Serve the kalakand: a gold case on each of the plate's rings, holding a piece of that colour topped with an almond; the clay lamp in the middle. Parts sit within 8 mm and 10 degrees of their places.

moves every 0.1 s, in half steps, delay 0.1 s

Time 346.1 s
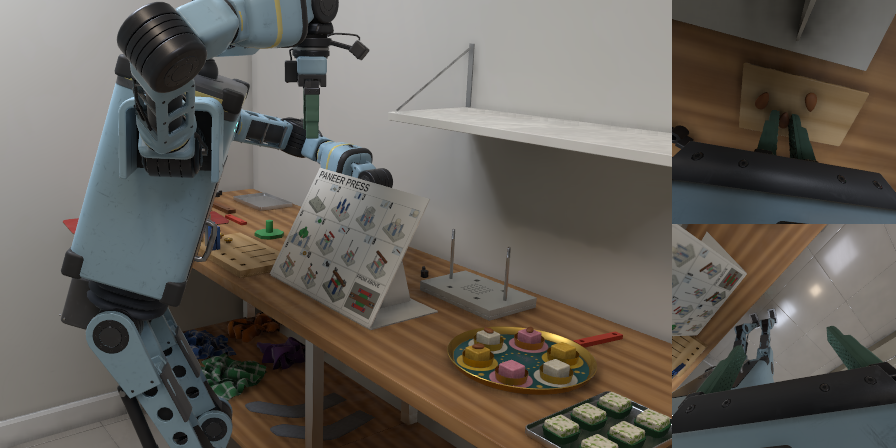C514 R491537572501600500508500400110e440501516 L527644717500600500443500582014e473567768

hold
L500498500
L500486500
L500468500
L497440501500498500500
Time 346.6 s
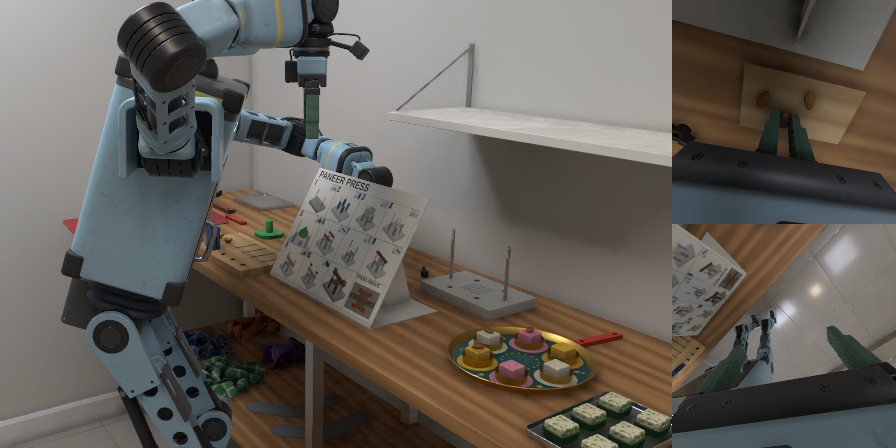C514 R491537572501600500508500400110e440501516 L527639717500600500442500582014e473566768

L494416504500496500500e495458517
L489396509500494500500e489448522
L480392510499490502500e482452524
L472390516499484502500e475454526
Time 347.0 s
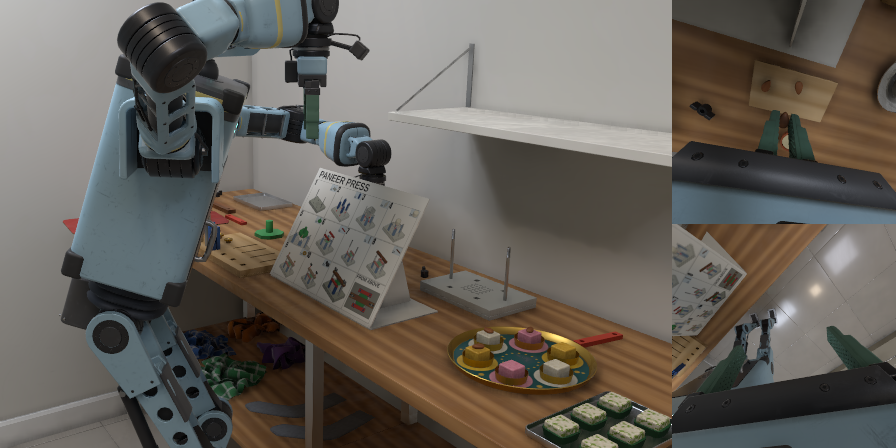C514 R491537572501600500508500400110e440501516 L524616719500600499437501578014e470556773

L464394520502480501500e470456528
L455396521502476501500e466458529
L447402523499470502500e462462528
L438406518500462500500e458464526
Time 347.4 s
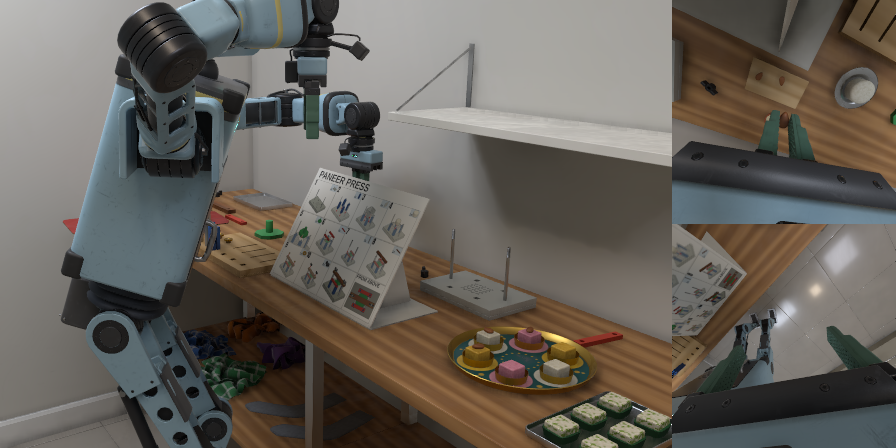C514 R491538572501600500508500400110e440501516 L514593723500600500422501563014e462547779

L428414508500458500500e459466523
L424418495499456502500
L423422484501454503500
L431430474501458503500
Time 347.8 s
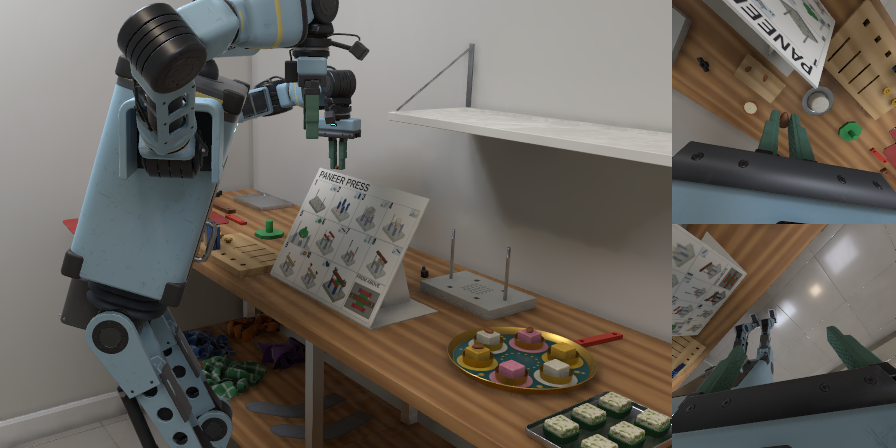C514 R491537572501600500508500400110e440501516 L499577722501600500407501538014e455539783

L438440470499464502500
L455456475500474500500
L474474483500482500500
L488490492
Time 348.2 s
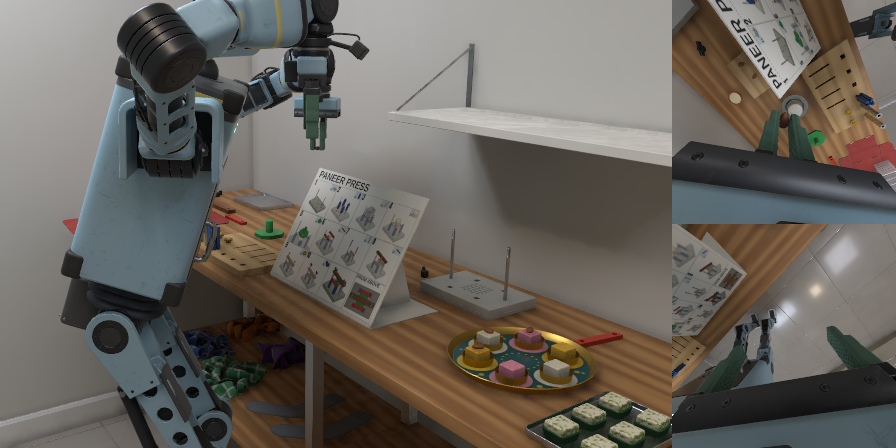C514 R491537572501600500508500400110e440501516 L489567717501600500402501518014e455534782

L497496497499498502500
hold
hold
hold
B500498500
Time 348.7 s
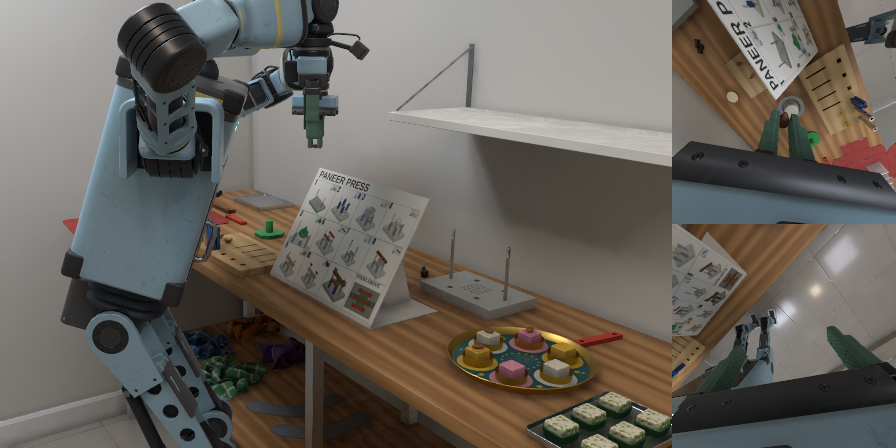C514 R491537572501600500508500400110e440501516 L489567716500600500401500517014e455534782

B501496500
B502494500
B503491500
B503488499
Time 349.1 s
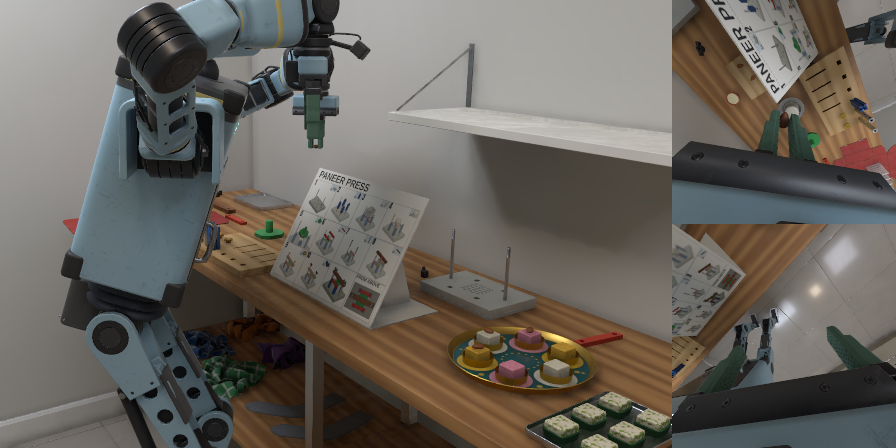C514 R492537569501600500508500400110e441501514 L490567713500600500401500517014e456534780

B504486499
B505483499
B505481499
B505479499
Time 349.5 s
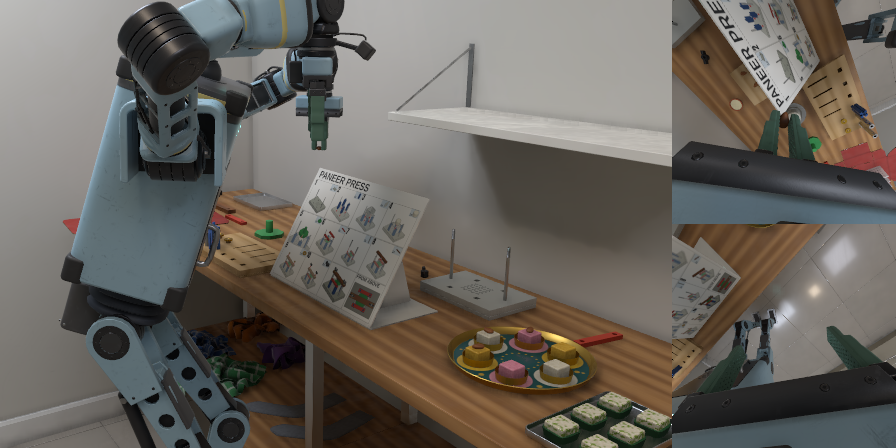C514 R495537561501600500507500400110e443501506 L493567705500600500401500517014e459534772

B506476499
B507474499
B508472499
B508471499
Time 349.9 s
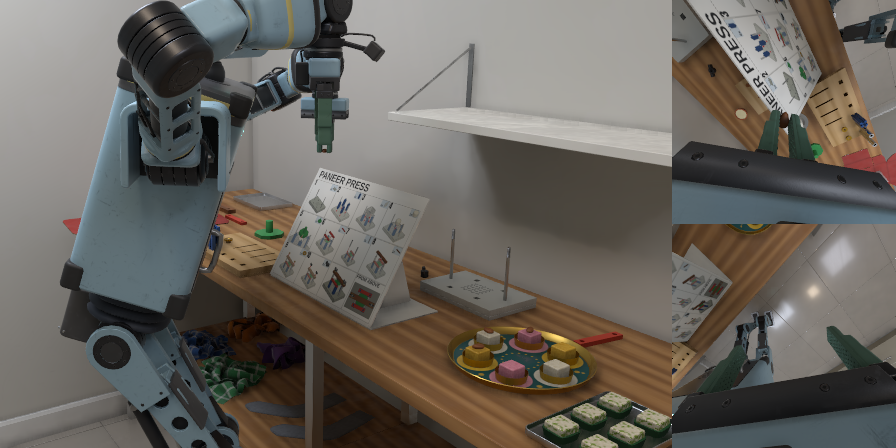C514 R498537549501600500507500400110e446501495 L497567694500600500402500518014e463534761

B509469499
B509468499
B509466499
B509464499
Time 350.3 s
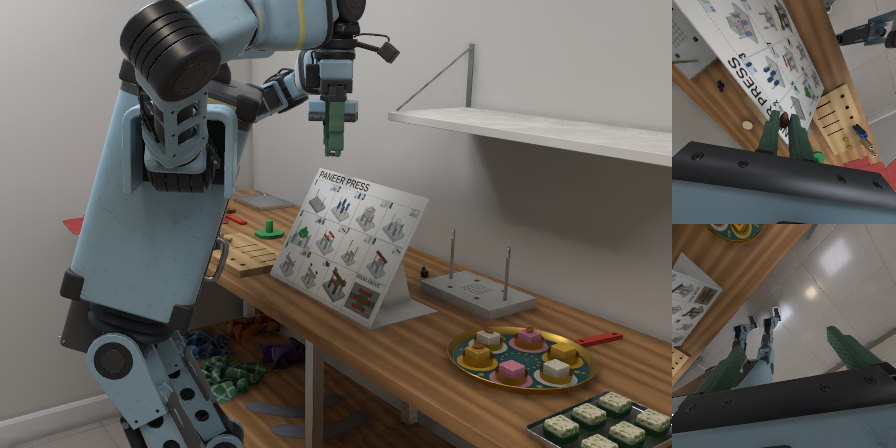C514 R502537537501600500507500400110e451501481 L502567681500600500402500518014e469534747

B510464499
B510463498
B510462498
B511461498
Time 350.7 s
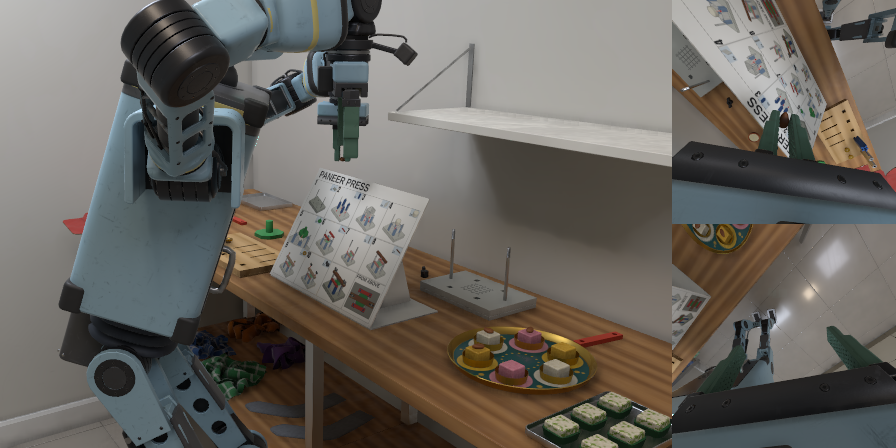C514 R508537518501600500506500400110e456501465 L508567662500600500402500518014e475534731

B511461499
B511461499
B511461499
B510461498
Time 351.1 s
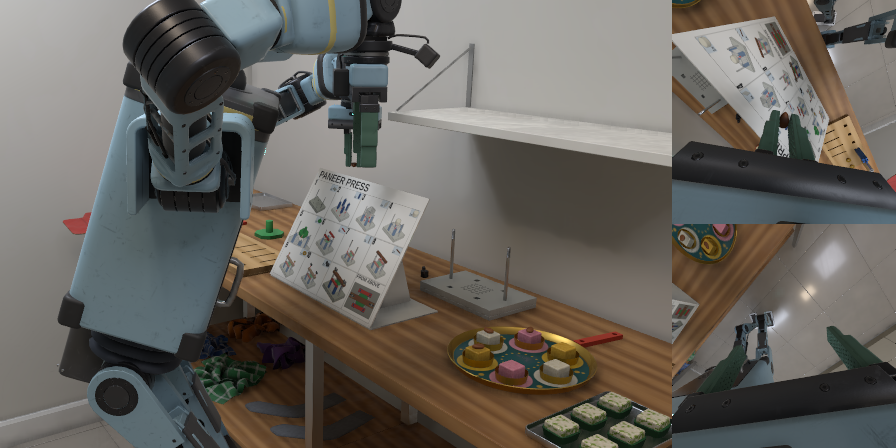C514 R514537500501600500506500400110e461501448 L515567645500600500402500519014e481534714

B510461498
B510462498
B511462499
B510463499
